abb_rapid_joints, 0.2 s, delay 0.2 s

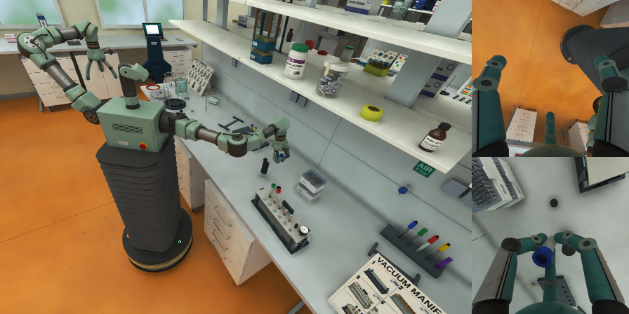R joints 81 121 -76 77 -131 109 24, 57 -805 1111, -3 -20 -98, 22 95 -21, 13, tips 0 -14 146, 14 7 146, -12 7 146. L joints 0 140 26 105 -74 115 -98, 319 319 1366, 0 0 -100, 0 -100 0, 142, tips 0 82 147, 71 -41 147, -71 -41 147. Torso joints 449. Base. Camera -915 -541 1903, 77 -1 -64, 8 -99 11
T_ROB_R: MoveAbsJ [80.7,120.9,-75.9,77.2,-131.5,109.3,24.4], vmax, fine, tool0;
T_ROB_R: g_MoveTo 13.4;
T_ROB_R: Set_thumb [0.0,-14.4,145.5];
T_ROB_R: Set_index [13.7,7.3,146.1];
T_ROB_R: Set_middle [-12.3,7.1,146.0];
T_ROB_L: MoveAbsJ [-0.5,139.6,26.0,105.5,-73.8,114.7,-98.2], vmax, fine, tool0;
T_ROB_L: g_MoveTo 142.1;
T_ROB_L: Set_thumb [0.0,82.0,146.6];
T_ROB_L: Set_index [71.1,-41.0,146.5];
T_ROB_L: Set_middle [-71.1,-41.0,146.5];
Set_torso [449.0];
Set_base [0.0,0.0,0.0];

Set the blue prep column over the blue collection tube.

T_ROB_R: MoveAbsJ [77.9,130.5,-75.3,71.0,-131.2,111.0,22.8], vmax, fine, tool0;
T_ROB_R: g_MoveTo 0.2;
T_ROB_R: Set_thumb [0.0,-6.9,142.1];
T_ROB_R: Set_index [1.8,2.1,140.0];
T_ROB_R: Set_middle [0.5,1.8,139.1];
T_ROB_L: MoveAbsJ [-0.6,139.7,26.1,105.3,-73.8,114.8,-98.3], vmax, fine, tool0;
Set_base [0.1,0.0,0.0];
